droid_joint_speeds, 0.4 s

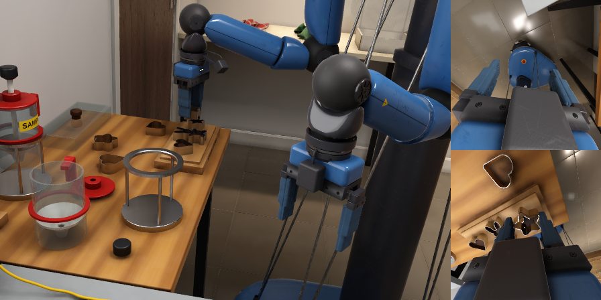R joints 15 -12 120 0 -108 33, 346 -289 78, 0 -1 -100, -74 -67 0, 48. L joints 17 -11 125 0 -114 8, 339 296 110, 0 0 -100, 42 -91 0, 94. Torso joints 737. Base. Camera 715 796 507, -36 -83 -42, -93 37 8

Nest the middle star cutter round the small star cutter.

[-0.07, -0.09, 0.06, 0.00, 0.03, 0.07, 0.54, 0.00, 0.00, 0.00, 0.00, 0.00, 0.00, 0.00, 0.000, 0.000, 0.000, 0.000]
